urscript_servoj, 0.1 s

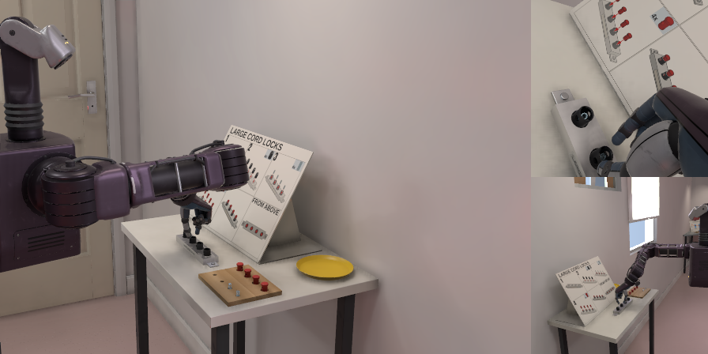R joints 92 5 -106 96 52 -66 85, 492 136 44, 0 0 -100, 94 33 0, 10, tips 13 24 104, 13 55 105, 6 37 62, -8 34 55, -18 33 49. Torso joints 576. Base. Camera -299 -1129 583, 61 75 -25, 78 -63 2
servoj([1.6135, 0.0816, -1.8476, 1.6796, 0.9101, -1.1600, 1.4855])
rq_move(224)
set_thumb([0.013, 0.024, 0.104])
set_index([0.013, 0.055, 0.105])
set_middle([0.006, 0.037, 0.062])
set_ring([-0.008, 0.034, 0.055])
set_little([-0.018, 0.033, 0.049])
set_torso([0.576])
set_base([0.000, 0.000, 0.0000])

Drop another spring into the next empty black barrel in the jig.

servoj([1.6201, 0.0843, -1.8427, 1.6847, 0.9173, -1.1642, 1.4829])
rq_move(222)
set_thumb([0.013, 0.023, 0.104])
set_index([0.012, 0.056, 0.105])
set_little([-0.018, 0.033, 0.050])
set_base([0.000, 0.000, 0.0001])
